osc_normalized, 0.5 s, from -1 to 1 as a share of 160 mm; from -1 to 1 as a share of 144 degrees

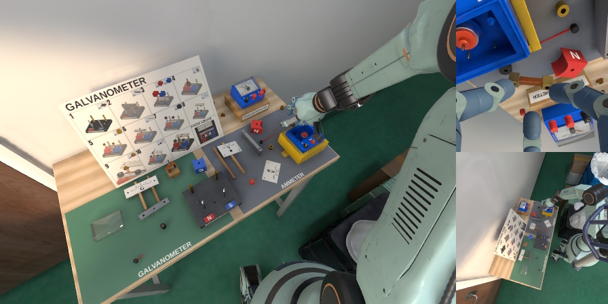R 506 -42 121, 41 24 -88, 31 87 38, 32, tips 0 -27 147, 20 16 146, -17 10 144. Base. Camera 40 205 677, 53 -3 -85, -7 -100 0

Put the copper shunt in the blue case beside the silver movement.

[-0.013, -0.236, -0.087, -0.058, -0.020, 0.105, 0.75, 0.000, 0.000, 0.000, 0.000, 0.000, 0.000, 0.000, 0.000, 0.000, 0.000, 0.000, 0.000]
